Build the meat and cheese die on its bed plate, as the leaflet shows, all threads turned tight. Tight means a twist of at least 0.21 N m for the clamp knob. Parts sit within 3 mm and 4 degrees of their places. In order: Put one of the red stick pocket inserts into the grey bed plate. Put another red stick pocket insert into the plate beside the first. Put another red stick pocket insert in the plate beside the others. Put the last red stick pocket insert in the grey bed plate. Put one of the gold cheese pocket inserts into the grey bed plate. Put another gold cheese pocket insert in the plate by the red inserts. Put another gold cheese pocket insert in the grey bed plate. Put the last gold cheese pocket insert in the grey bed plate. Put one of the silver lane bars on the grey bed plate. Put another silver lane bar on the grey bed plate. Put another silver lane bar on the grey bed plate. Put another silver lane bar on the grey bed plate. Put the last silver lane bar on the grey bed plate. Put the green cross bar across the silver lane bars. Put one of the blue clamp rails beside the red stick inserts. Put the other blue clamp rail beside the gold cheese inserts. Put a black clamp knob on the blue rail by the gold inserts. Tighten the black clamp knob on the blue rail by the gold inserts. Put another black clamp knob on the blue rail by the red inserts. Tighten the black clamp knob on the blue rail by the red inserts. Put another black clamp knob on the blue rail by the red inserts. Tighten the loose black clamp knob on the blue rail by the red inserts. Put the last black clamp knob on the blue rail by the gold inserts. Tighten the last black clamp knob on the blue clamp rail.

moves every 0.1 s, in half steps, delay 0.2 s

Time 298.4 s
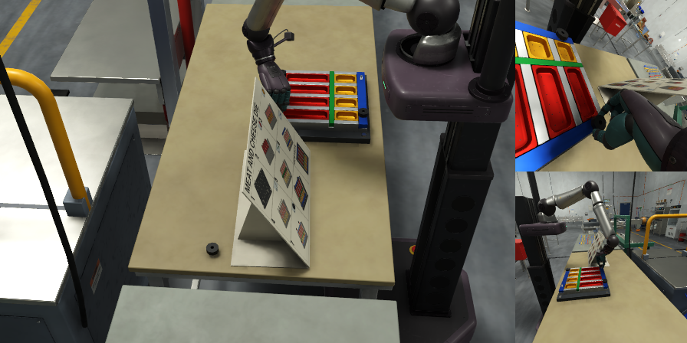C544 R506782610493600494553499415012t513527624i515565625m507545562r489543556l478542551e517656596

R501498498
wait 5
Rt503520494i503480493
Rt500502500i500498500
Rt500498500i500502500
R502500501t500497500i500504500
Rt500493500i500507500m500499502r500499502l500500502
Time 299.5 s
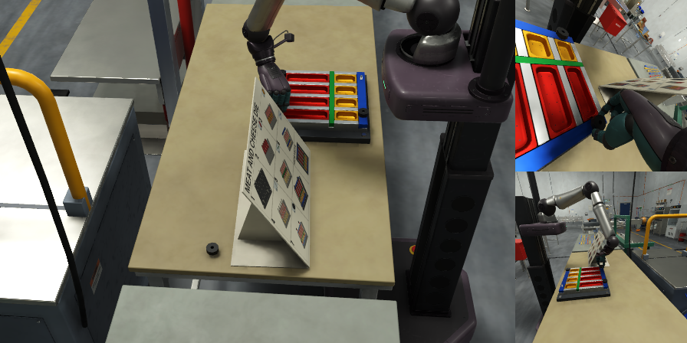C544 R506783610493600494553499415014t513526624i515566625m507545562r489543556l478542551e516657596

Rt501494500i500507500m500499506r500499504
Rt501497500i500503500m499500507l501498505
Rm499500506r500499506l501499503
R502498494503500497500t501501500m500500506l501497504
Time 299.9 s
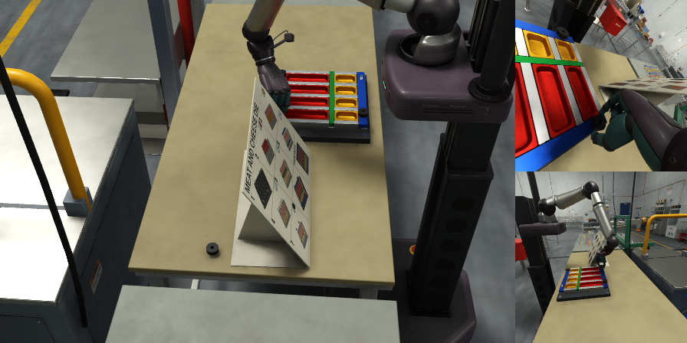C544 R506783610492600494553499415023t513520624i515573626m507544565r490542558l478541553e516657596

R506498484509500489500m500500502r500499505l501499503
R512498481513498485500m500500502r500500502
R520498486511496488500m500500502r500500502l500500502
R531498492505492494500
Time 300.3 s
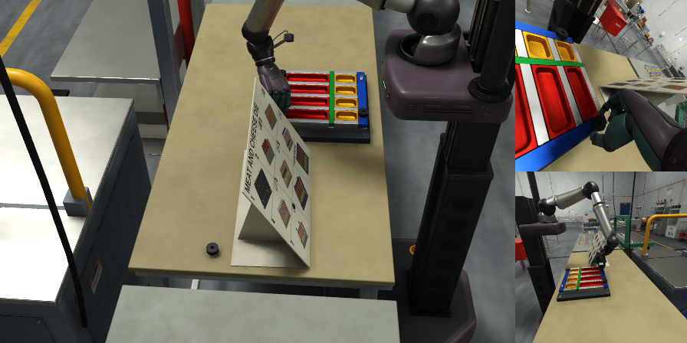C544 R506783610494600496553500415023t515520624i515573625m506544572r490540564l479539558e516657594

R536500492501490498500t501505500l500500501
R536500484498490499500
R527500473498490499500t502510499
R512500465498490499500t501513499
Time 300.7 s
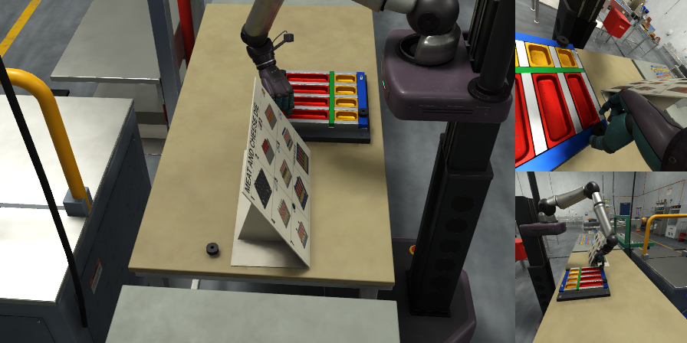C544 R510783608499600501556501417030t513513625i515573625m506543574r490540566l478539559e514656590

R499500462500490500500t498515499
R485500466499490502500t494514498
R473500473499490502500t490510498
R465500488499488502500t488502499e488514474
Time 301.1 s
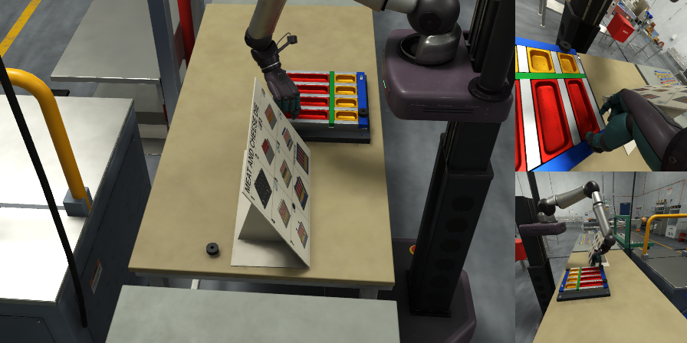C544 R514783605500600501560500420024t524519625i515573625m506543574r490540566l478539560e514654587

R466502505500488500500t490496501e487522475
R474502517500488500500t493491502e489524482
R482500529500490500500t496489502
R495500536500490500500t499487502
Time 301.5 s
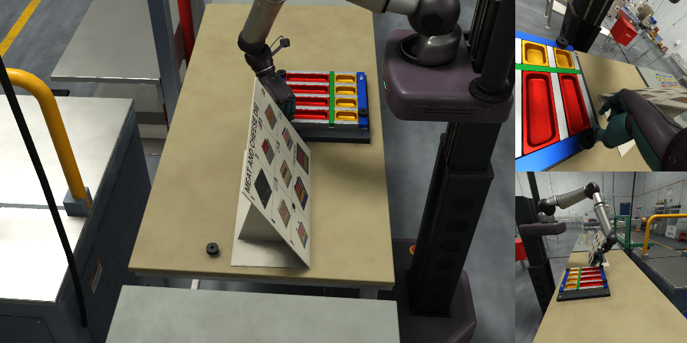C544 R509783601500600500565500424010t514533622i515573625m506543574r490540566l478539560e512656583

R509500538500490500500t502488502e499512504
R521500534500490500500t505489502e497512497
R530500524500490500500t508493501e495510490
R535500512500490500500t510498501e496502486
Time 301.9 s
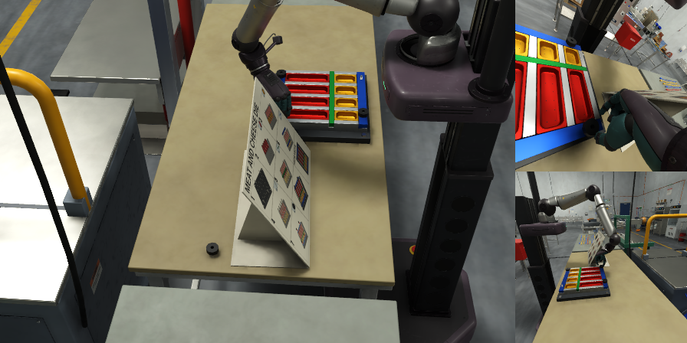C544 R507783606500600500569500428021t506522624i515573625m506543574r490540566l478539560e511659582

R537500498500490500500t509502500e498494485
R533500487500492500500t508507500e497492482
R527500476500492500500t505510499
R514500469500490500500t502513499
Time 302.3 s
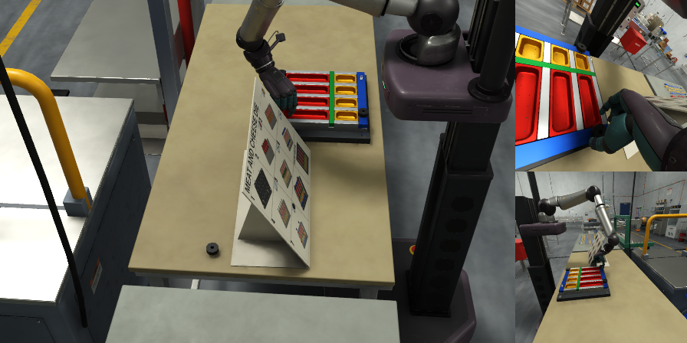C544 R511783609500600501574501432033t514510625i515573625m506543574r490540566l478539560e511659580

R501500466500490500500t498514499
R487500467497490500500t494513499
R474500475497490500500t492510499
R465500488499488502500t489503500
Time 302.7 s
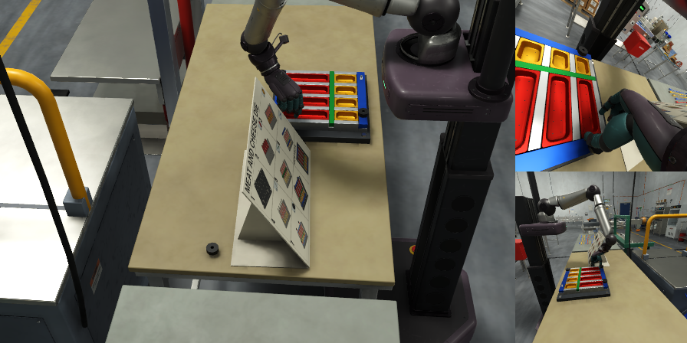C544 R515783606500600501577501436026t526517624i515573625m506543574r490540566l478539560e510658577

R465502504500488500500t487495501
R469502518500488500500t487489502e494522489
R479502530500488500500t490484502e494526492
R492502536499488502500t496482503e495522496
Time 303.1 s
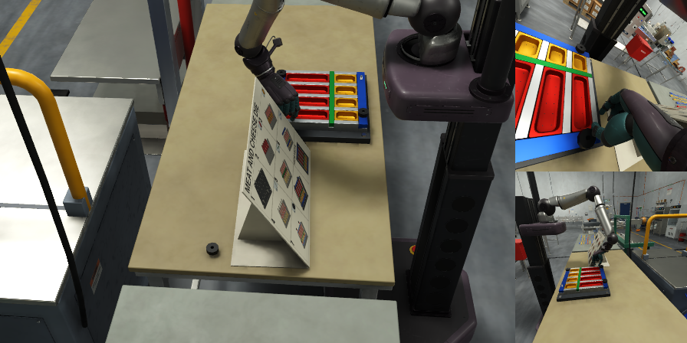C544 R511783602500600500580500440007t518536621i515573625m506543574r490540566l478539560e509659574

R507500538499490502500t500484502
R519500533500490500500t504489502
R531500525500490500500t507494501e500502497
R536500510500490500500t507499501e498502485
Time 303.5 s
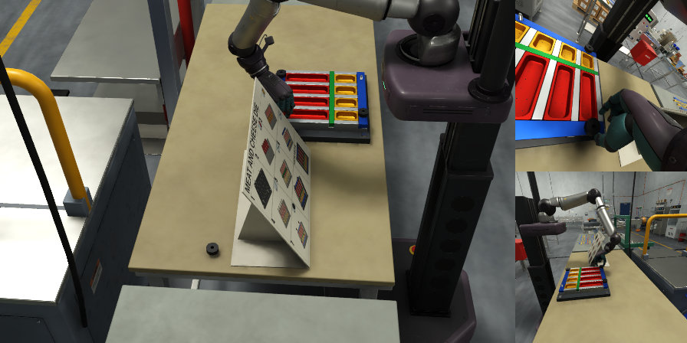C544 R508784607500600500584500446024t506519624i515573625m506543574r490540566l478539560e508662573

R537498498500490500500t507503500e495504472
R530498487500492500500t507509500e497498468
R524500476500492500500t505513500
R514500469500490500500t501516499
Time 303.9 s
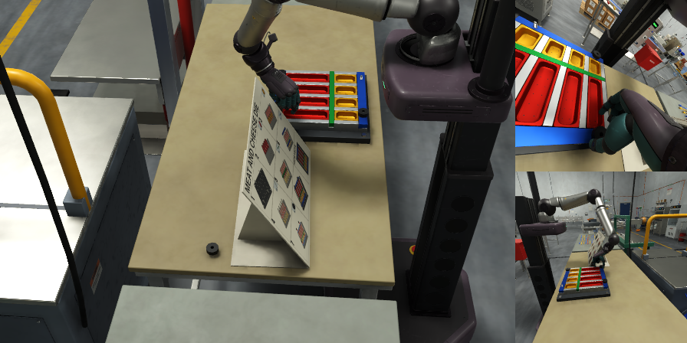C544 R512783610500600500587500451036t513508625i515573625m506543574r490540566l478539560e508662571

R501500466500490500500t497518499
R487500467500488500500t493516498
R474500472498488499500t491513498
R466500481497488500500t488506499
